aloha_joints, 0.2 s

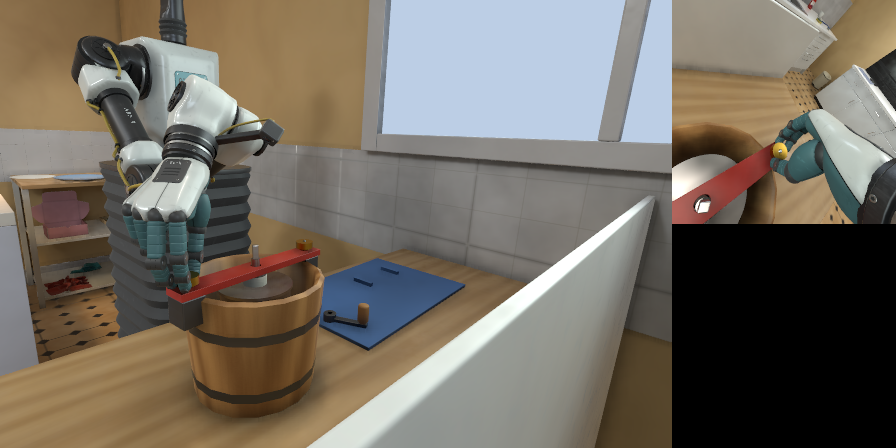R joints 38 -1 80 -30 -93 45, 583 -309 198, 1 0 -100, 60 -80 0, 18, tips 18 29 125, 24 64 126, 6 61 124, -10 43 56, -22 42 51. Torso joints 421. Base. Camera 986 -513 366, -62 75 -23, 76 65 4
[0.671, -0.009, 1.392, -0.515, -1.621, 0.794, 0.19, 0.018, 0.029, 0.125, 0.024, 0.064, 0.126, 0.006, 0.061, 0.124, -0.010, 0.043, 0.056, -0.022, 0.042, 0.051, 0.421, 0.000, 0.000, 0.000]

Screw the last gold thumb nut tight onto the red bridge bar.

[0.675, -0.010, 1.384, -0.514, -1.619, 0.789, 0.04, 0.018, 0.039, 0.122, 0.023, 0.057, 0.124, 0.005, 0.058, 0.122, -0.011, 0.042, 0.056, -0.021, 0.041, 0.051, 0.421, 0.000, 0.000, 0.000]
